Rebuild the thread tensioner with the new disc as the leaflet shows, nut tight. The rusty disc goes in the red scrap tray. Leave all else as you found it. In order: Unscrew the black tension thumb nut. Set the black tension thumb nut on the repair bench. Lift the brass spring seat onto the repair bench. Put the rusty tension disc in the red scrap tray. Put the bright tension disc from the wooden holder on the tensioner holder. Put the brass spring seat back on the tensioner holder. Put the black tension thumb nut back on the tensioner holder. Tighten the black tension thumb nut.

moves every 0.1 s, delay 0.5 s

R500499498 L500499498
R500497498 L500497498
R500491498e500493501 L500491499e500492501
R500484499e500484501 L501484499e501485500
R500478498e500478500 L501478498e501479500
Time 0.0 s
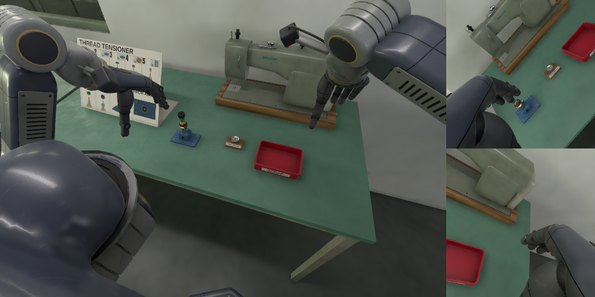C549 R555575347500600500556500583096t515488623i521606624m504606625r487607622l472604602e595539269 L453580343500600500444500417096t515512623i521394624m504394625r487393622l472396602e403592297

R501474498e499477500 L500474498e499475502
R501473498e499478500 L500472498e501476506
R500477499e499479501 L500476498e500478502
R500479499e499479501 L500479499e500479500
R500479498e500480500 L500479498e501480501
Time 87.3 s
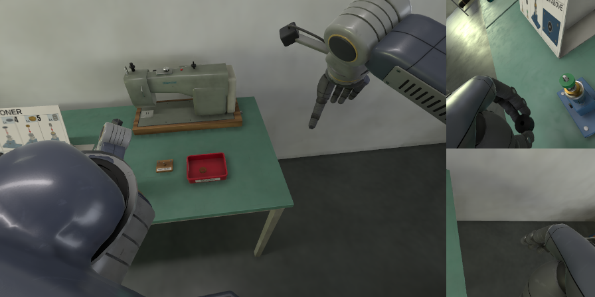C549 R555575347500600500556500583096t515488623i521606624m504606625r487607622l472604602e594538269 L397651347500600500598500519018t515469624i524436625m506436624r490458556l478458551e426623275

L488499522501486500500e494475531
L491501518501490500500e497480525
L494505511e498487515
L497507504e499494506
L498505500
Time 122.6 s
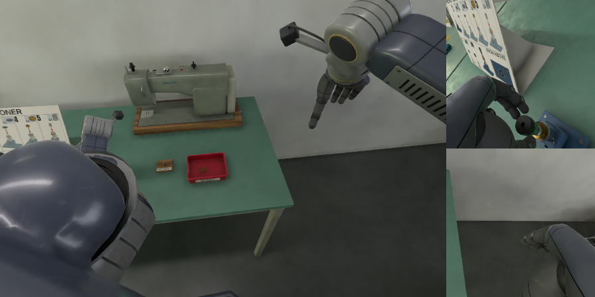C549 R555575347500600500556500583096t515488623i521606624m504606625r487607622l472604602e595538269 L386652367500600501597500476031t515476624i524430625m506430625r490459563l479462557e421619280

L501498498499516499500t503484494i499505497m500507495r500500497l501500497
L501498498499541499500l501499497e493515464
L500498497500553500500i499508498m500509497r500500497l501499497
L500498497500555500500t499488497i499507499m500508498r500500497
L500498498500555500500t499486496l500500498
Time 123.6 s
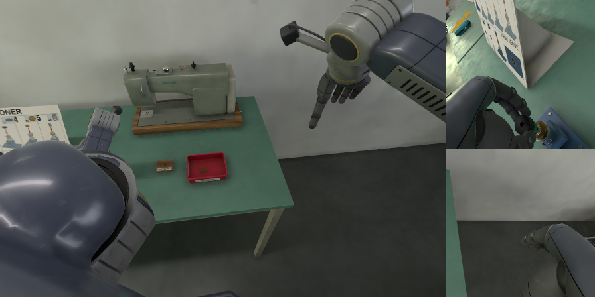C549 R555575347500600500556500583096t515488623i521606624m504606625r487607622l472604602e595538268 L386652367500600499598500479018t518470624i524437625m507436625r490459561l479460555e416614285

L499499497501544499500t498486495m500508496r500499498l500499499
L498499498500544499500e484482509
L498499498500544499500
L498499498500546499500
L498498499500549499500
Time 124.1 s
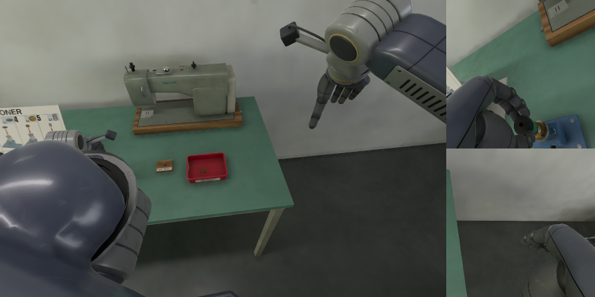C549 R555575347500600500556500583096t515488623i521606624m504606625r487607622l472604602e595538269 L387652367500600499536499407018t517470624i523437625m506436625r490459557l479459552e410610266

L498498499500549499500
L499498499500547499500t496487496r499499500
L499497500500540500500t497492498i500506499m500505499r500499500e508481555
L500497499500525500500t499498500i500502500m500501500r500500499
L502498498500505499500t500502500i500501499m500498500r500501500e507502512
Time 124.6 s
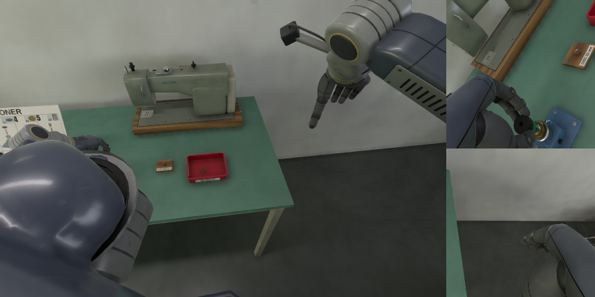C549 R555575347500600500556500583096t515488623i521606624m504606625r487607622l472604602e595538269 L386652366499600499454499411018t517469624i523437625m506436625r490458556l478458551e402600272

L501499497500481500500t499503500i499499499m500496500
L501499497500463500500t499503500i500497500m500495500
L501499497500453500500t499503500i500497500m500496500
L501499498500448500500i500498500e514533454
L502499499500448500500
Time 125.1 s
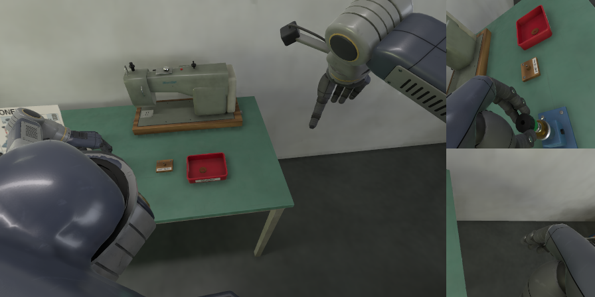C549 R555575347500600500556500583096t515488623i521606624m504606625r487607622l472604602e595538268 L386652367500600500409500458019t519470624i524434626m505437625r490457556l478458551e402590296

L502498500501449500500e521526473
L502498500501450500500r500500501l500500501
L502498500501451500500t499501500m501499500r500500503l500501504e522521495
L501499500500451500500t498502500r500501504l500501503
L501499499500449500500r500501507l501502505
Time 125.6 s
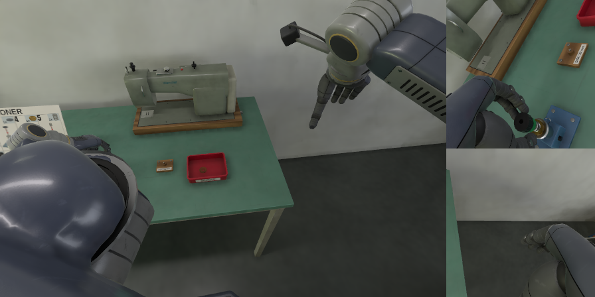C549 R555575347500600500556500583096t515488623i521606624m504606625r487607622l472604602e595538269 L386652366500600499464499407028t518474624i523431625m505431625r490458556l478458551e405604276

L500500499500448500500r500501505l500500503e516510525
L500500499499447500500r500501504l500500503
L501500499499446500500r500500502l500500502
L501500499499445501500r500500502
L500500499498445500500t499495500i500506500m500506500l501501502e490476551
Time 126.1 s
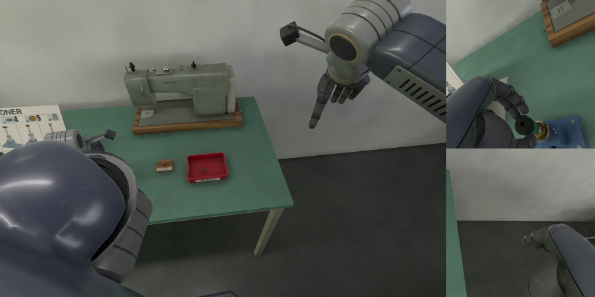C549 R555575347500600500556500583096t515488623i521606624m504606625r487607622l472604602e595538269 L386652367500600500554500416029t516475624i523431625m506431625r490459560l478459554e417616269

L500499499498445500500t499490500i500511500m500511500e489469553
L500498498499452500500t500495500i501505500m500505500
L501498498499469500500t501496499i500500499m500499499
L502498498499493500500t503489497i499501498m499502497r500500497l500500498
L501498498499524500500t503485496i499505498m499506497l501500497
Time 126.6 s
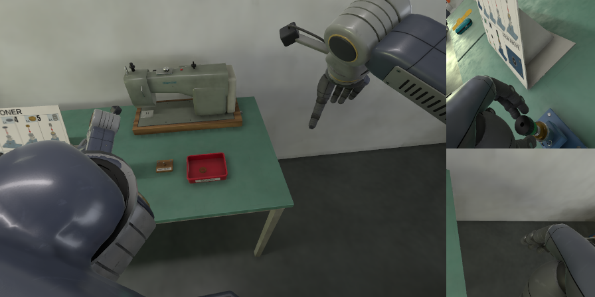C549 R555575347500600500556500583096t515488623i521606624m504606625r487607622l472604602e595538269 L387652367500600501600500501030t516476624i523431625m506431625r490460565l478460558e421617286

L500498497500546500500t502487496r500500497e493517459
L500498497500554500500t500487496i499508498m500508498r500500497l501499497
L500499497500556500500t497486496r500500497
L500499498500556500500t495487496i499508498r500500497l500500498
L500499499500555500500t493486496m501504499r500500497l500500498
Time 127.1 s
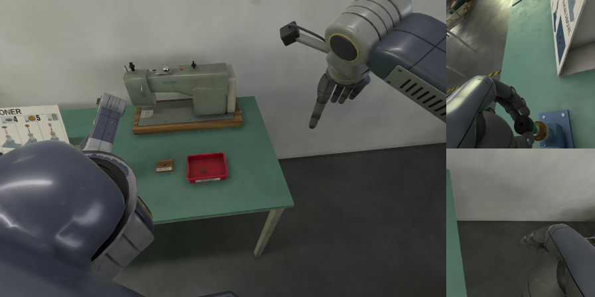C549 R555575347500600500556500583096t515488623i521606624m504606625r487607622l472604602e595538268 L387652367500600500587500549020t515470624i523436625m506434624r490460564l479461558e419608303

L501499499500554500500l500500498
L501499499501553499500t491486496r500499497l500499498e487489473
L499499498500549499500t491488496m500507497l500499498
L499499498500546500500
L496499497501544500500t490489496i499504499m500509496r499499499l500499499e483480501
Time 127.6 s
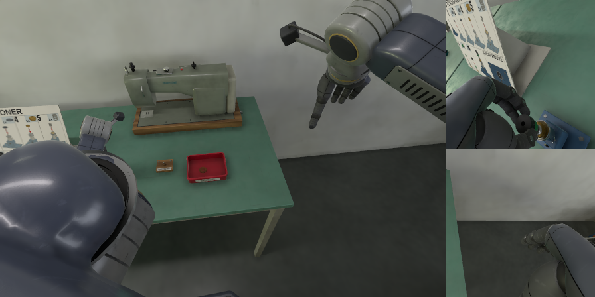C549 R555575347500600500556500583096t515488623i521606624m504606625r487607622l472604602e595538269 L386652367500600499588500453017t521469624i524436625m505438624r490460560l479460554e415615278

L496499497501544499500e486483511
L495499497500545500500t488490496r499498499e487483522
L494499498500547500500e488480533
L493499499501548500500e490478543
L492498500501547500500t494491497i500504499m500508498
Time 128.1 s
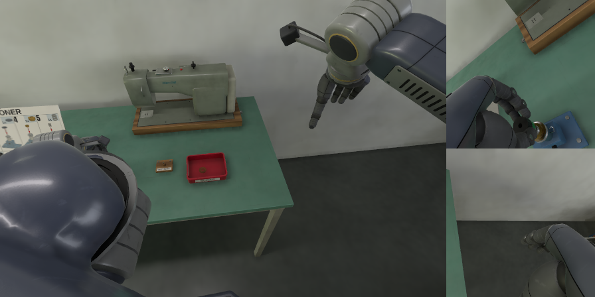C549 R555575347500600500556500583096t515488623i521606624m504606625r487607622l472604602e594538269 L387652367500600499515499401014t520467624i523440624m506436625r491459557l479459551e407607266

L492497501501545500500
L493497503501534500500m500509498e505480551
L495497502500517500500i499504499
L496497501
hold
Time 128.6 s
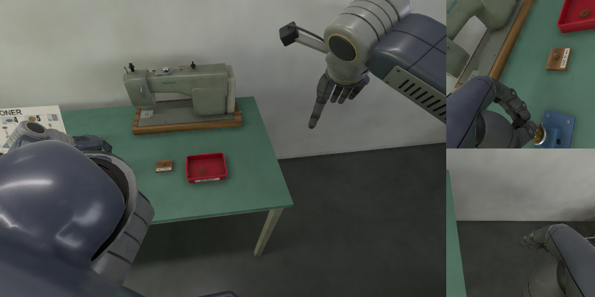C549 R555575347500600500556500583096t515488623i521606624m504606625r487607622l472604602e594538269 L387653366500600499434499425005t524459621i523443624m506437624r490457556l478458551e400598279

hold
L499500499500500500500
hold
Lt489499501i499507498m499509497
hold
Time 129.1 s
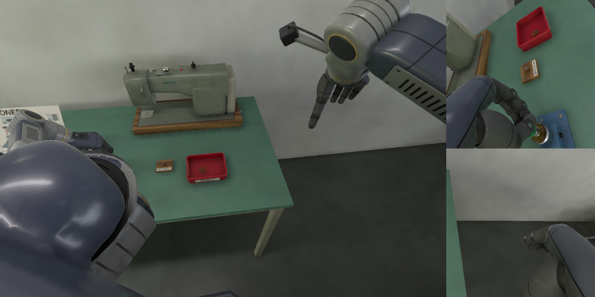C549 R555575347500600500556500583096t515488623i521606624m504606625r487607622l472604602e594538269 L386652366500600500410500457000t528452618i523441625m506438625r490457556l478458551e401591296

Lt490500501i499505498m500508497
Lt489508503i500499500m501502498r500501502l501501502
Lt490518505i500491501m501495500r500502506l501502506
Lt489523505i501488501m500491500r500502509l500502505
Lt488526505m500491500l500501503
Lt486528504m500495500r500500504l500500502
Lt484530504i500498500
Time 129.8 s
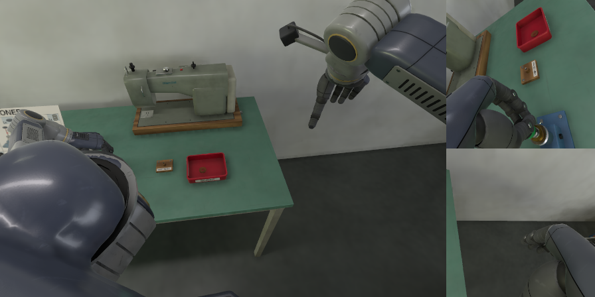C549 R555575347500600500556500583096t515488623i521606624m504606625r487607622l472604602e594538269 L387652366500600500409500458000t528453620i523443624m506439625r490457556l478458551e401591295

Lt482531503l500500502
Lt482521500
Lt498497500l500500502
L503497498t505488500l501500501
Lt507487500
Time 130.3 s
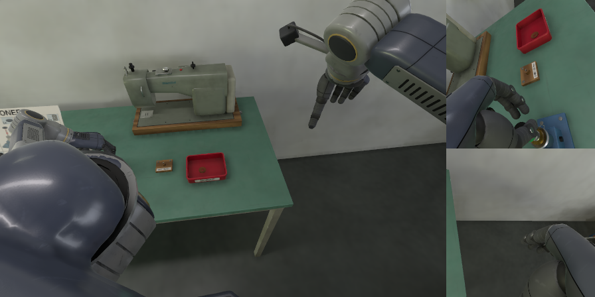C549 R555575347500600500556500583096t515488623i521606624m504606625r487607622l472604602e593538269 L388652367501600500409501458015t527461621i524431625m506430625r490460565l478461557e400591295

hold
Lt502497500
hold
hold
hold
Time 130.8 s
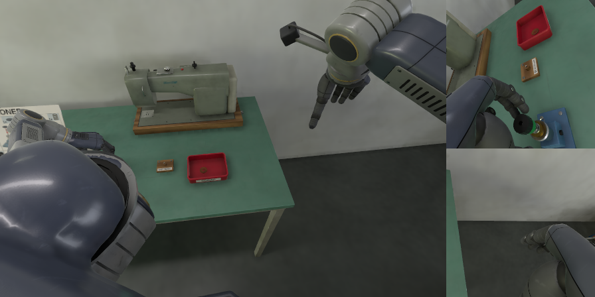C549 R555575347500600500556500583096t515488623i521606624m504606625r487607622l472604602e595538268 L387653366500600500410500457039t511484624i524430625m506430625r490459566l478461559e402591295

hold
L501498497
hold
hold
hold
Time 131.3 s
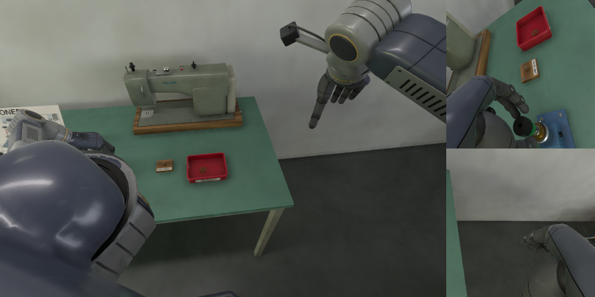C549 R555575347500600500556500583096t515488623i521606624m504606625r487607622l472604602e595538268 L387653366500600500410500457032t515477624i524430625m506430625r490459566l479461559e402591295

L499499500500502500500
L498498501500501500500e505500508
L499498500500484500500e502515485
L500499498500465500500
L500498497500455501500
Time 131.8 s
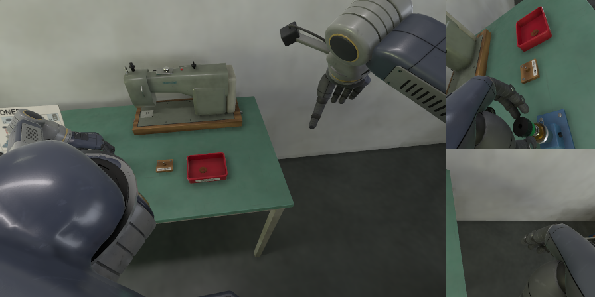C549 R555575347500600500556500583096t515488623i521606624m504606625r487607622l472604602e595538269 L387652366500600500409500457032t515477624i524430625m506430625r490459566l479461559e402591295

L501498497501452500500
L502499498501451500500e516528462
L502499500500451500500
L502499500500451500500e520523480
L501499500501451500500t500498500i500502500m500502500
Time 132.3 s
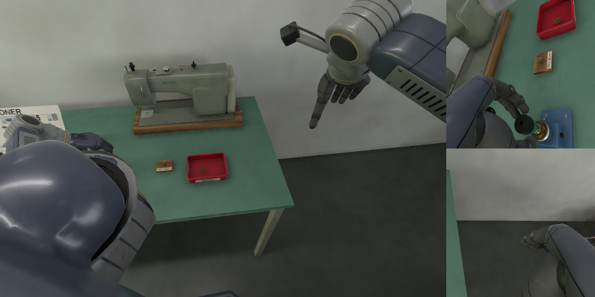C549 R555575347500600500556500583096t515488623i521606624m504606625r487607622l472604602e595538268 L386652366500600499428499431032t515477624i524430625m506430625r490459566l479461559e402596287

L501499499501451500500t500490500i500511500m500511500e522520501
L501499499500452500500t500491500i500509500m500509500
L501499499500464500500t500494499i499503499m500503499
L500500498499479500500t502488496i499504498m499505497r500500497l500500498
L500500497499491500500t503479492i498508496m499510494
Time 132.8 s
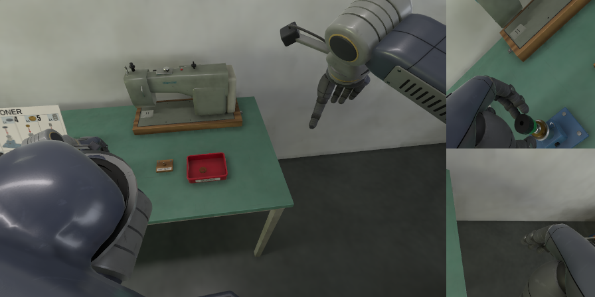C549 R555575347500600500556500583096t515488623i521606624m504606625r487607622l472604602e595538269 L386652366500600499512499401032t515477624i524430625m506430625r490459566l479461559e411611268

L500499498t503478492i499510497m499511495r500500497l501500497
Lt503479493i498511497m500512496r500500497
Lm500511496l501499498
Lr500500497l500500498
L500499498500508500500l500500498
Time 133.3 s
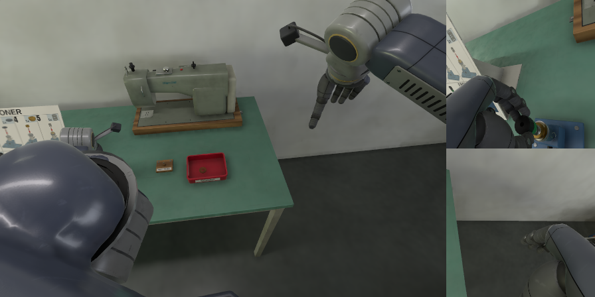C549 R555575347500600500556500583096t515488623i521606624m504606625r487607622l472604602e594538268 L387652367500600500569500428019t514470624i524437625m506435625r490459564l479461558e419618271

L500499498500519500500r500499497l500500498e496497493
L500499498500525500500
L500499498500527500500t501478492r500499497l500499498
L500499498500527500500
L501499498500527500500t497479492i499513495m500509496r500499498
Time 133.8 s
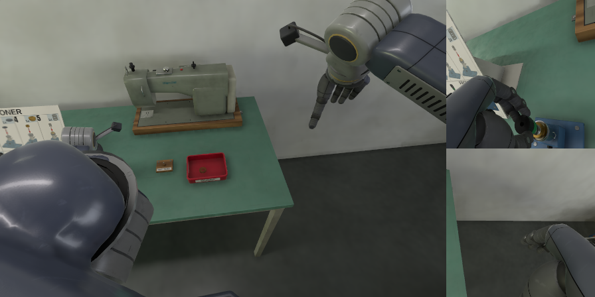C549 R555575347500600500556500583096t515488623i521606624m504606625r487607622l472604602e595538269 L387652367500600500568500427017t514469624i524437625m506436625r490460560l479460555e419618271

L501499499500526500500t494479492l500499499
L500499498500526500500e489490505
L501499498500527500500t491480492i498511496m500508497r500499499
L502499499500528499500
L502499499500528499500
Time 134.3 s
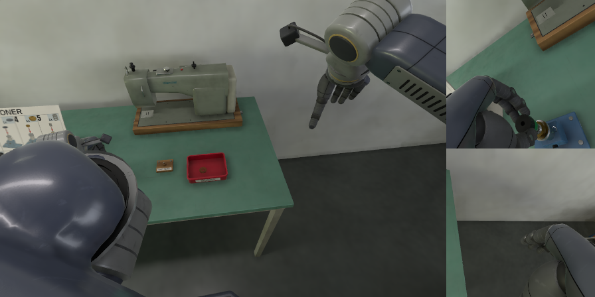C549 R555575347500600500556500583096t515488623i521606624m504606625r487607622l472604602e595538269 L386652367500600500528500404017t521468624i523436625m506437624r490459557l478459552e414614267

L502499498501526500500t490480493i498514496m501506498
L502499498501518500500
hold
Lt489480492
L502499498
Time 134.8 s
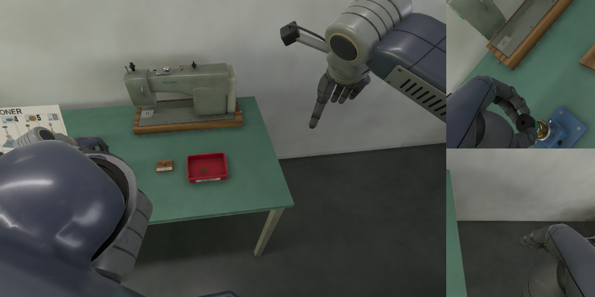C549 R555575347500600500556500583096t515488623i521606624m504606625r487607622l472604602e595538269 L386652367500600499479499402016t521468624i524435625m505439624r490457556l478458551e408607270

Lt490483494i498512497m501505498
Lt495493498i499505499m500502499
Lt500501500i500499500m500499500
Lt500502500i500498500m500498500
Lt499503500i500497500m500497500
Lt499504500i500496500m500497500
Lt497507500i500495500m501493500r500501504l500501503
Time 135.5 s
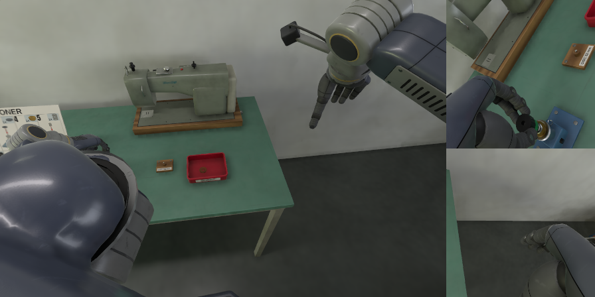C549 R555575347500600500556500583096t515488623i521606624m504606625r487607622l472604602e595538269 L386652367500600500460500409017t521468624i524435626m505438624r490457556l478458551e405604274

Lt496506500m501493500r500501503
Lt496504500r500502507l501502506
Lt497501500r500501504l500500503
Lt498502500i500498499m500498500l500500503
L501492499500498500500t498509500i500492499m500492500r500500502l500500502
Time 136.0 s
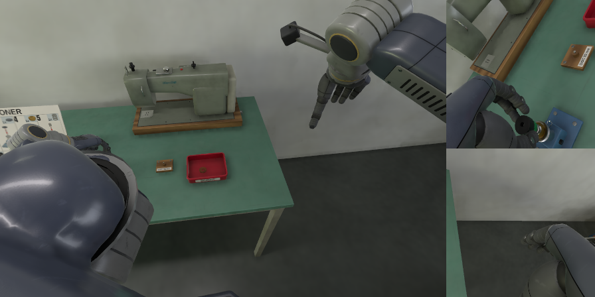C549 R555575347500600500556500583096t515488623i521606624m504606625r487607622l472604602e595538269 L386652367500600500459500409025t521473624i524431626m505434625r490457556l478458551e405604274

L501484499500494500500t499509500i500492500
L501474497500489500500r500500502
L501467496500486500500r500500502l501500501
L506466491500485500500e500500486
L512469483500484500500e504505481
